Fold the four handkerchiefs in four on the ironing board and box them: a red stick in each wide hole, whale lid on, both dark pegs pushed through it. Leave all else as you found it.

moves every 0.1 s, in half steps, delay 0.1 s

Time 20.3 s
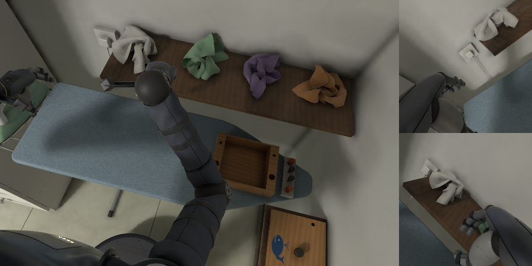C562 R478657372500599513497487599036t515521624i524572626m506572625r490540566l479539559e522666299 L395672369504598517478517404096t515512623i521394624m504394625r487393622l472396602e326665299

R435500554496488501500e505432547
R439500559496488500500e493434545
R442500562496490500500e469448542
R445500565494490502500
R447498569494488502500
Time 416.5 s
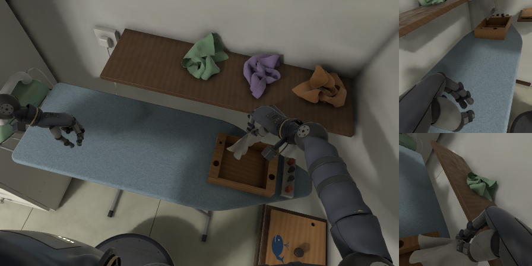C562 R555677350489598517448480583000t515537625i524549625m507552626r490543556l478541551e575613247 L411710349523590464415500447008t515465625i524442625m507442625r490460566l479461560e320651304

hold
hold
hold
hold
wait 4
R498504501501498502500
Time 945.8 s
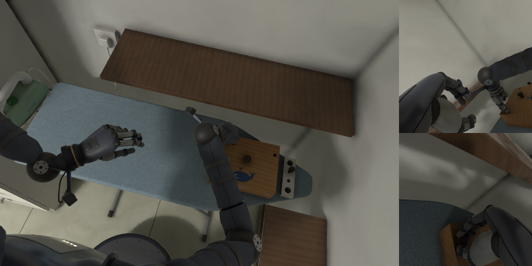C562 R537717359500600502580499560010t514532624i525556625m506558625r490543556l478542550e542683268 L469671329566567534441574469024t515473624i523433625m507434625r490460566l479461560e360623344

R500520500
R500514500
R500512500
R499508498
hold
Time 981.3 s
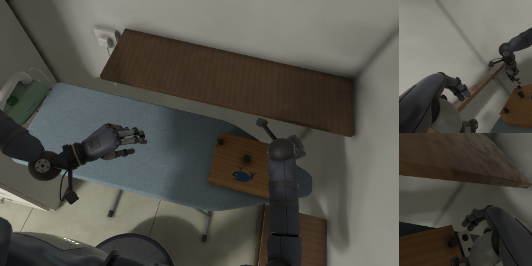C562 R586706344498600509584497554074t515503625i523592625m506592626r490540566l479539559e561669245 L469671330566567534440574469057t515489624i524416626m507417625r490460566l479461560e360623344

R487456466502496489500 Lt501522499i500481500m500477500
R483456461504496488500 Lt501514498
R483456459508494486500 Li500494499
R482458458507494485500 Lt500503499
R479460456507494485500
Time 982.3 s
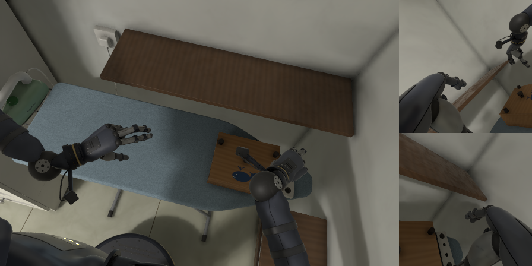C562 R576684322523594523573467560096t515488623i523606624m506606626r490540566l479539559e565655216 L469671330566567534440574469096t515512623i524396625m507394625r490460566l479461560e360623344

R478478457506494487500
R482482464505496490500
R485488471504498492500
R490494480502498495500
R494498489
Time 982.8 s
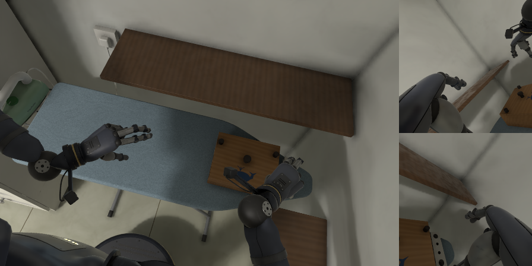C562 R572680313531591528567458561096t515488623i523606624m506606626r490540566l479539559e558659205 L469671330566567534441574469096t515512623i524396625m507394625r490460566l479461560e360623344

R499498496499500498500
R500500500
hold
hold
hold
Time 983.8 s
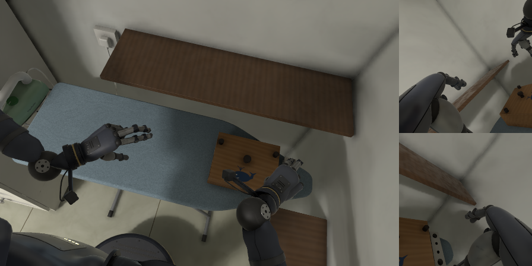C562 R572680312532591528567458561096t515488623i523606624m506606626r490540566l479539559e558660205 L469671330566567534440574469096t515512623i524396625m507394625r490460566l479461560e360623344

hold
hold
hold
hold
hold
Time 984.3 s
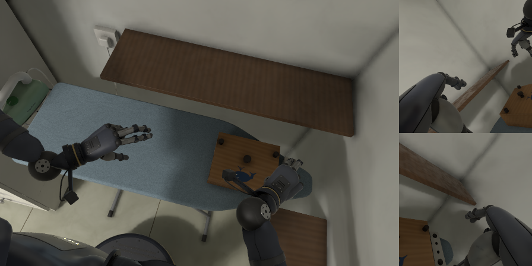C562 R572680312532591528567458561096t515488623i523606624m506606626r490540566l479539559e558660205 L469671330566567534440574469096t515512623i524396625m507394625r490460566l479461560e360623344

done
